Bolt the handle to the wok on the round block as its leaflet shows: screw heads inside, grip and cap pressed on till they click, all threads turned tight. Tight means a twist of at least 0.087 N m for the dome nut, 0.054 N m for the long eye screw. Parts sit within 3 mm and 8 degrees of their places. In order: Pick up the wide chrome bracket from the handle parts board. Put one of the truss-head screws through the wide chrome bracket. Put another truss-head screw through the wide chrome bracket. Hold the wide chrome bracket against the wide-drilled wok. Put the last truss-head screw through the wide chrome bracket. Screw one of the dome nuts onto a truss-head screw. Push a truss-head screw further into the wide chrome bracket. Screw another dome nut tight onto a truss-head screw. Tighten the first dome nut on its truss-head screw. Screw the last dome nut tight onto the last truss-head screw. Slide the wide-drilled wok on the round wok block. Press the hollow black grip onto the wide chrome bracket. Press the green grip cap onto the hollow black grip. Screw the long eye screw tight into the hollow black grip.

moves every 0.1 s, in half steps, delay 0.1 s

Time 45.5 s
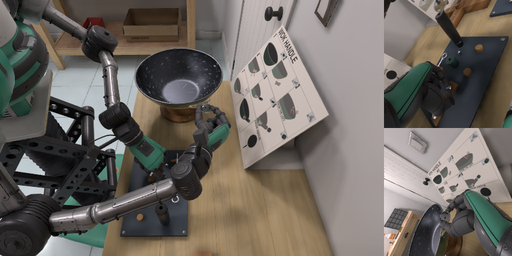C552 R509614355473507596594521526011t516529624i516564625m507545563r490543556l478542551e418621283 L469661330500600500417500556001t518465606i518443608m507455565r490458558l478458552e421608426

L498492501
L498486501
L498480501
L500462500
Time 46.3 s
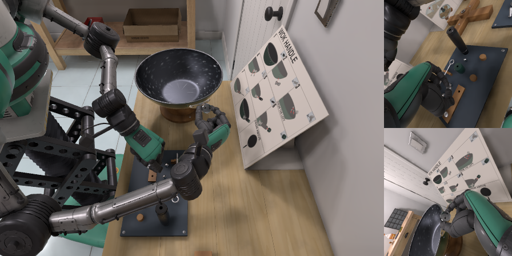C552 R509614355473507596594521526011t516529624i516564626m507545563r490543556l478542551e418621283 L469647330500600500417500556000t518464606i519443608m507455565r490458558l478458552e424605427

L501418524491494504500e537438540
L499426549484486508500e515462564
L499432572477480509500
L499438585474478510500
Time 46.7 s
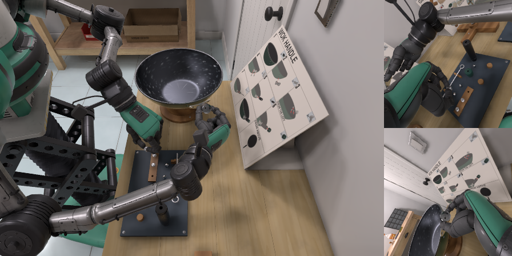C552 R509614354473507596594521526011t516529624i516564626m507545563r490543556l478542551e418621283 L469631337497600492414502551000t518464606i519443608m507455565r490458558l478458552e430595435

L499444589474476510500
L497448590472476511500e450520581
L497448590472474511500
L497450590472474511500
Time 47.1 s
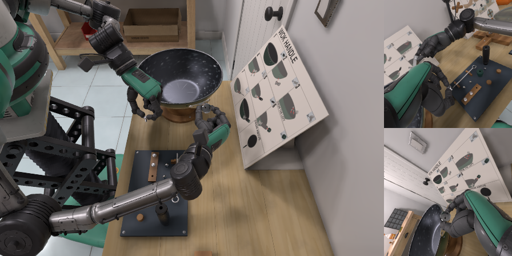C552 R509614355473507596594521526011t516529624i516564626m507545563r490543556l478542551e418621283 L468618356494595469405504532000t518464606i519443608m507455565r490458558l478458552e419598457

L499450589472476511500
L499454587472476511500
L504460582472476511500
L510472571472476511500
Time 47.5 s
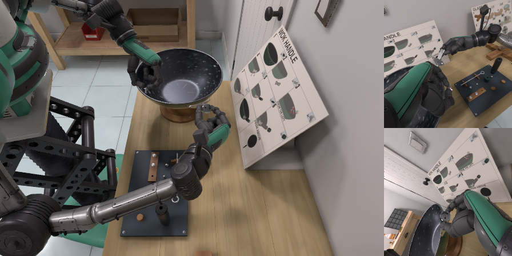C552 R509614355473507596594521526011t516529624i516564626m507545563r490543556l478542551e418621283 L468609371494587452401502517000t518464606i519443608m507455565r490458558l478458552e410599468

L517484558472476511500
L522498547472476511500
L527508538472476511500
L530512534471476509500
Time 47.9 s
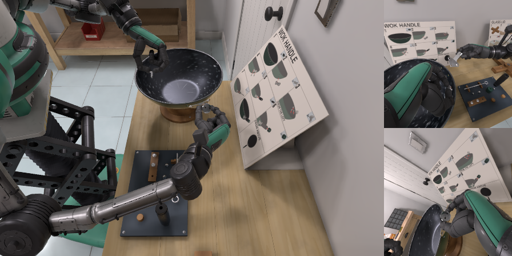C552 R509614355473507596594521526011t516529624i516564626m507545563r490543556l478542551e418621283 L473606383498574433400495498000t518464606i519443608m507455565r490458558l478458552e398601476

L531514532471474509500
L531516532472474511500
L530514530472476511500
L532514529473476509500e476512501
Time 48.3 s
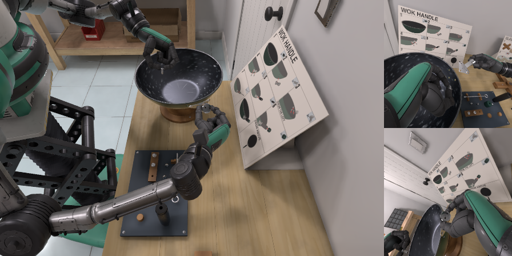C552 R509614355473507596594521526011t516529624i516564626m507545563r490543556l478542551e418621283 L480608389506559419403485482000t517464606i519443608m507455565r490458558l478458552e391605476

L533518526473476509500
L536532511475476508500
L540548492477480509500
L538560468487488504500
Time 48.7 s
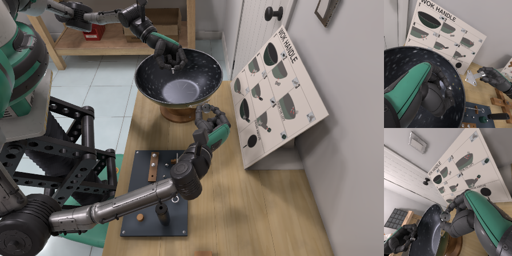C552 R509614355473507596594521526011t516529624i516564626m507545563r490543556l478542551e418621283 L486613391515546412407476471000t517464606i519443608m507455565r490458558l478458552e388608475

L533562453
L524552449500498500500
L517538452
L510522464
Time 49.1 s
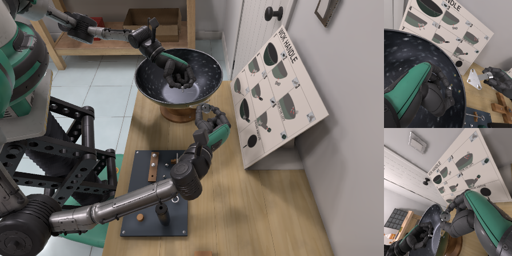C552 R509614355473507596594521526011t516529624i516564626m507545563r490543556l478542551e418621283 L493624382518542411409473469000t518464606i518443608m507455565r490458558l478458552e392615466

L506512475
L503506488
hold
Lt501497499i501504498
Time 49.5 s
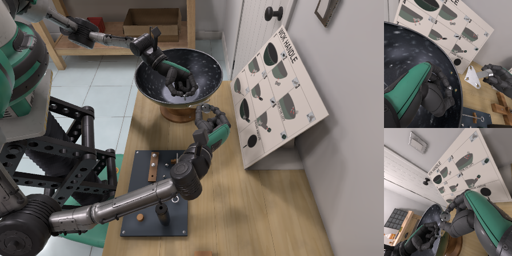C552 R509614355473507596594521526011t516529624i516564626m507545563r490543556l478542551e418621283 L494626378518542411409473469000t518464606i518443608m507455565r490458558l478458552e394617461

L498498501
R500500500
R499508503501502502500
R497518508502502504500
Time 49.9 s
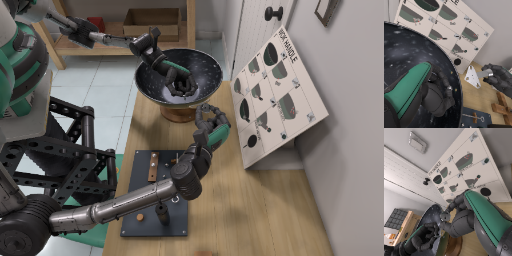C552 R509614355473507596594521525011t516529624i516564626m507545563r490543556l478542551e418621283 L494626378518543411409473469000t518465606i519444608m507455565r490458558l478458552e393617461

R495530513503504507500
R494538516504504509500
R493542517505504511500
R493538519504504509500
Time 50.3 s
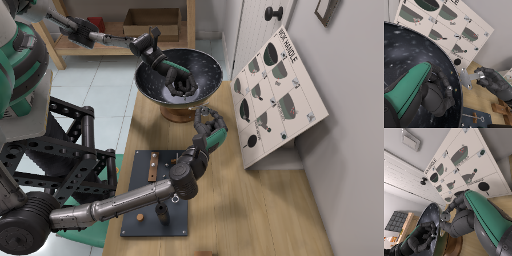C552 R508621358475502597594526524011t516529624i516564626m507545563r490543556l478542551e415623286 L494626378518543411409473469000t518465606i519444608m507455565r490458558l478458552e393617461

R493528519503504505500
R493516517
R493510512
R495506509
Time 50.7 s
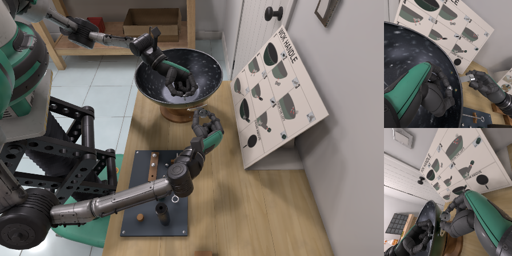C552 R507626361477500597593528522011t516529624i516564626m507545563r490543556l478542551e413625288 L494626378518543411409473469000t518465606i519444608m507455565r490458558l478458552e393617461

R498502505
R499500503
hold
hold
R500498500
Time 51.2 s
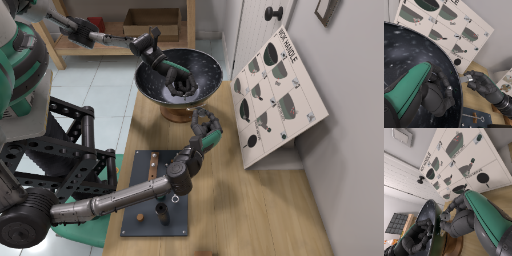C552 R507626362477500597593528522011t516529624i516564626m507545563r490543556l478542551e413625288 L494626378518543411409473469000t518465606i519444608m507455565r490458558l478458552e393617461

R499498503500498500500
R498496505502498499500
R499496507501496497500
R497496508501496497500
R496496506
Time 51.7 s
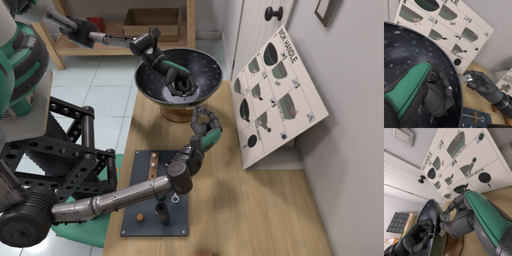C552 R506626363475500597593527524011t516529624i516564626m507545563r490543556l478542551e414625289 L494626378518543411409473469000t518465606i519444608m507455565r490458558l478458552e393617461

R498496505502498499500
R500496504501498497500
hold
R498498501
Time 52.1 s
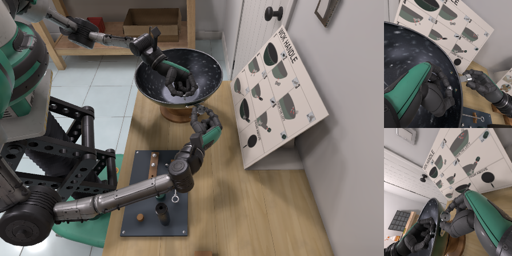C552 R506625364473500596593525526011t516529624i516564626m507545563r490543556l478542551e414625289 L494626378518543411409473469000t518465606i519444608m507455565r490458558l478458552e393617461

hold
hold
L502500495
L505502491
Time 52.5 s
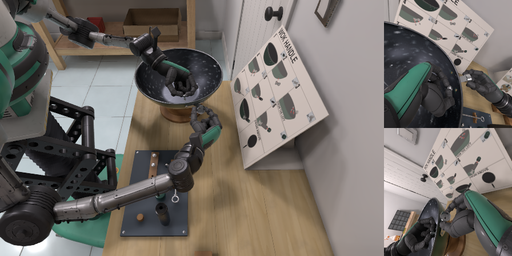C552 R506625364473500596593525526011t516529624i516564626m507545563r490543556l478542551e414625289 L494626378518543411409473469000t518465606i519444608m507455565r490458558l478458552e393617461

L505504487
L504504485
L503504488
hold
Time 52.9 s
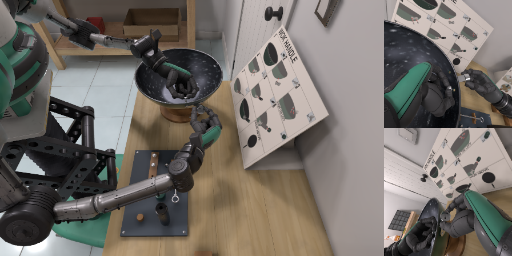C552 R506625364473500596593525526011t516529624i516564625m507545563r490543556l478542551e414625289 L495627375518543411409473469000t518465606i519444608m507455565r490458558l478458552e395618459

hold
hold
L499500498
R500500500
L501500497
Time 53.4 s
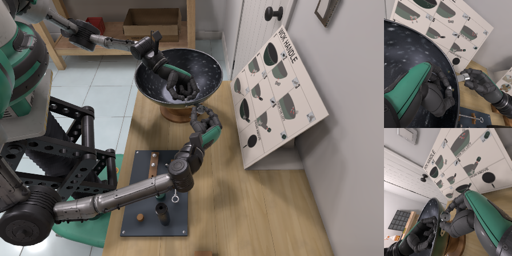C552 R506625364473500596593525526011t516529624i516564626m507545563r490543556l478542551e414625289 L495627374518543411409473469000t518465606i519444608m507455565r490458558l478458552e395618458

L501500497
L500500496
L500502496
hold
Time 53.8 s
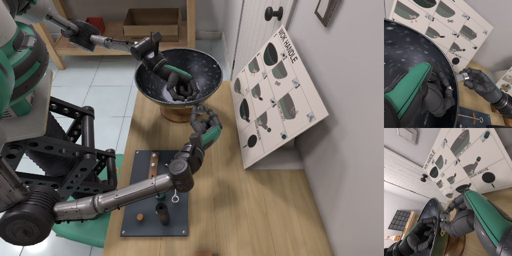C552 R506625364473500596593525526011t516529624i516564626m507545563r490543556l478542551e414625289 L495628374518543411409473469000t518465606i519444608m507455565r490458558l478458552e395618457

L501502497
hold
L501500497
L501500497
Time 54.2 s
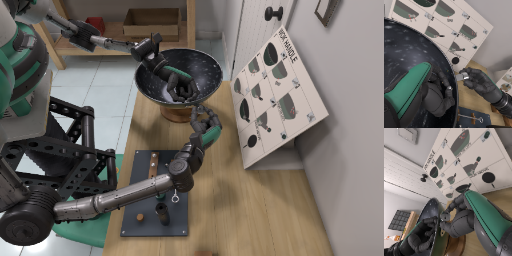C552 R506625364473500596593525526011t516529624i516564626m507545563r490543556l478542551e414625289 L495628373518543411409473469000t518465606i519444608m507455565r490458558l478458552e395618457

hold
L499502498
L500502496
hold
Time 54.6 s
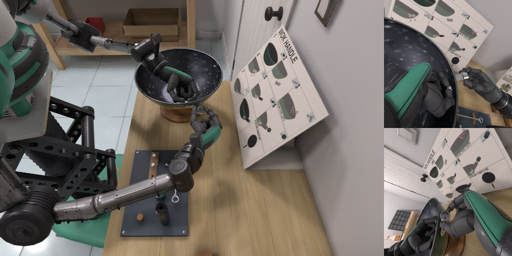C552 R506625364473500596593525526011t516529624i516564626m507545563r490543556l478542551e414625289 L495628373518543411409473469000t518465606i519444608m507455565r490458558l478458552e395618457

L500500496
L501500497
L501500497
L501500497
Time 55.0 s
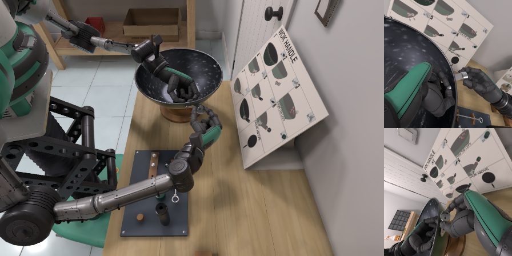C552 R506625364473500596593525526011t516529624i516564626m507545563r490543556l478542551e414625289 L496629372518543411409473469000t518465606i519444608m507455565r490458558l478458552e396619456

L500500496
L500502496
hold
L499500498
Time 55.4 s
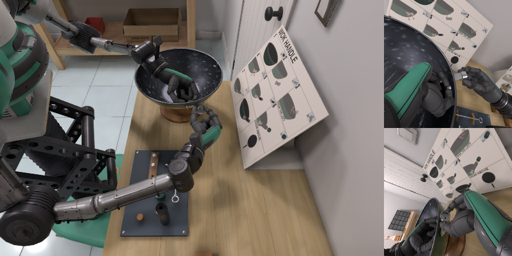C552 R506625364473500596593525526011t516529624i516564626m507545563r490543556l478542551e414625289 L496629371518543411409473469000t518465606i519444608m507455565r490458558l478458552e396619455

L500500500
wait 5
Lt501498500i500502499
Lt500499500i500501500
Lt500501500i500499500
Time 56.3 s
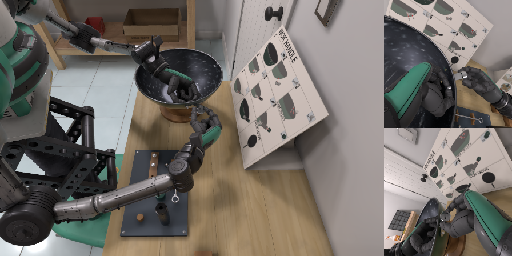C552 R506625364473500596593525526011t516529624i516564626m507545563r490543556l478542551e414625289 L496629371518543411409473469000t518465606i519444608m507455565r490458558l478458552e396619455

Lt500502500i500498500
Lt500503500i500497500
Lt500503500i500497500
Lt500505502i499495500
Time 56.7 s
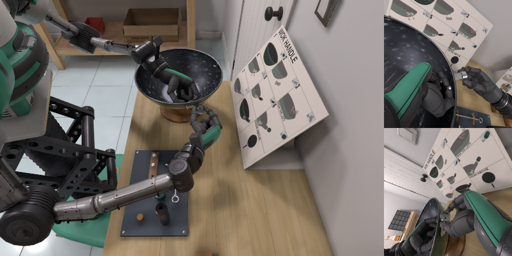C552 R506625364473500596593525526011t516529624i516564626m507545563r490543556l478542551e414625289 L496629371518543411409473469003t518467606i519442607m507455565r490458558l478458552e396619455

Lt500505501
Lt500505500
Li501500500
Li501501500
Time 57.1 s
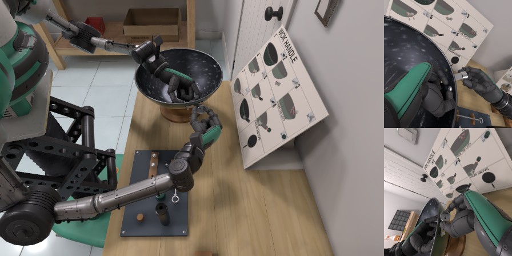C552 R506625364473500596593525526011t516529624i516564626m507545563r490543556l478542551e414625289 L496629372518543411409473469009t517470607i518437607m507455565r490458558l478458552e396619455

Lt501502500i500501500
hold
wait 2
L495494504t501501500
L492488515t502501500
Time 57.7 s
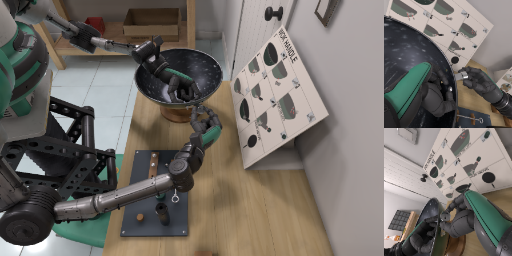C552 R506625364473500596593525526011t516529624i516564626m507545563r490543556l478542551e414625289 L496629372518543411409473469010t517471606i518438607m507455565r490458558l478458552e396619456

L487476533500498500500t501500501i500499500
L483464548t500497500m500501505r500500503l500502503
L474446561t499497500i500498500m500500506r500500504l500501503
L467432569502502499500t499498500m500500506r500501503
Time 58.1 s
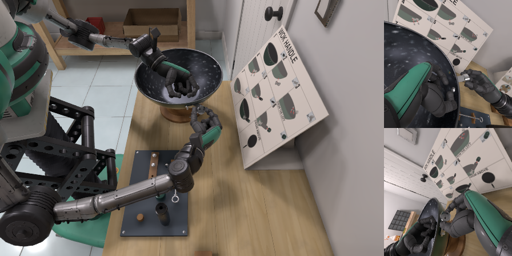C552 R506625364473500596593525526011t516529624i516564626m507545563r490543556l478542551e414625289 L494625378519543411409473468010t519471606i518438608m507456565r490458558l478459553e393617460

L459428557509510496500m499500505r500500502l501502503
L454436538517516494500r500500502l501501504
L455454508525522492500r500500502l501501503
L462470485529526491500m500500501r500500502
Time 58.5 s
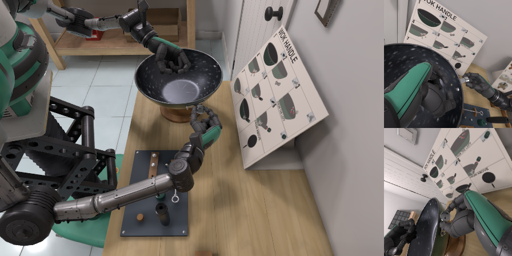C552 R506625364473500596593525526011t516529624i516564626m507545563r490543556l478542551e414625289 L486612389515547413407477471008t518469606i518436608m506456573r490458562l479461557e389610472

L466480472529528491500r500500502l500500501
L467484469529526491500m500500501
L466484472529526491500r500501501e529474506
L466486470529526491500r500501501e533474504
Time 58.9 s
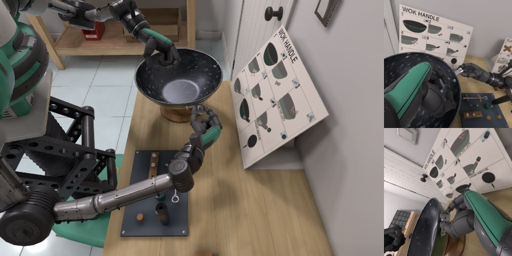C552 R506625364473500596593525526011t516529624i516564626m507545563r490543556l478542551e414625289 L478607386504563423402489485008t518469606i518436608m506456574r490458565l478461559e393605475

L467486469528526489500
L469492464529526491500r500501501
L476500458531526490500
L481510451531526490500
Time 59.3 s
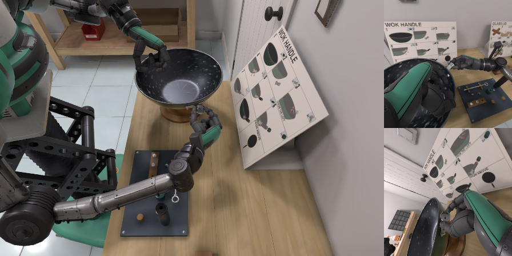C552 R506625364473500596593525526011t516529624i516564626m507545563r490543556l478542551e414625289 L470606379496580440400498504008t518469606i518436608m506456574r490460566l478461559e402600473

L489522441529526491500
L495534434529526491500
L499542429528524489500
L500546427528524489500
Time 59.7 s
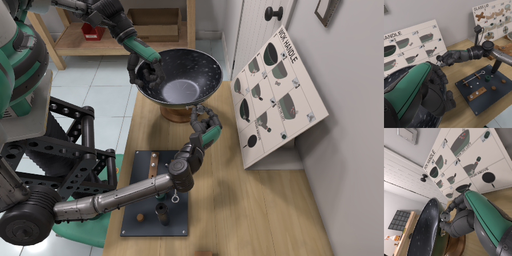C552 R506625364473500596593525526011t516529624i516564626m507545563r490543556l478542551e414625289 L468610369493590456402502521008t518469606i518436608m506456574r490460566l478461559e411599467

L501548424528524489500
L501548424529526491500
L501548424529526491500
L499550425528524489500e541484427
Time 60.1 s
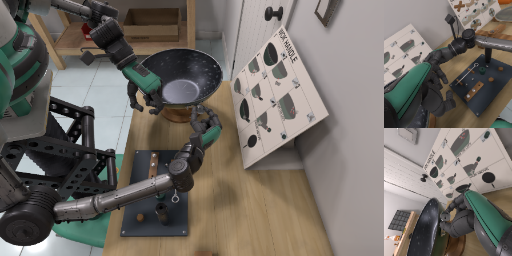C552 R506625364473500596593525526011t516529624i516564626m507545563r490543556l478542551e414625289 L468622352494598480409503541008t518469606i518436608m506456574r490460566l478461559e423598450

L499566429526522490500e531490430
L499582438522520490500
L499598461514514493500
L498604483
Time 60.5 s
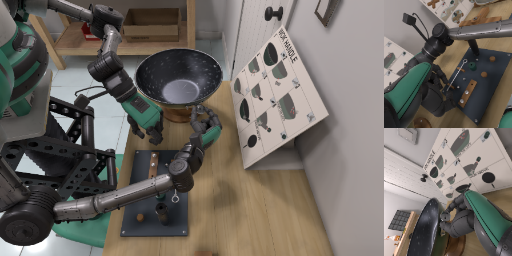C552 R506625364473500596593525526011t516529624i516564626m507545563r490543556l478542551e414625289 L468637339499600498417500555008t518469606i518436608m506456574r490460566l478461559e427598437

L499592498
L498568501499500498500
L500536500
L500512500
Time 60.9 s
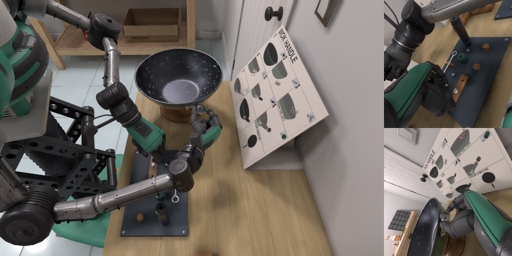C552 R506625364473500596593525526011t516529624i516564626m507545563r490543556l478542551e414625289 L468654338500600500418500557008t518469606i518436608m506456574r490460566l478461559e424604435

hold
hold
Rt505537484i507463481 L501516502e502500499
L503530501499500503500
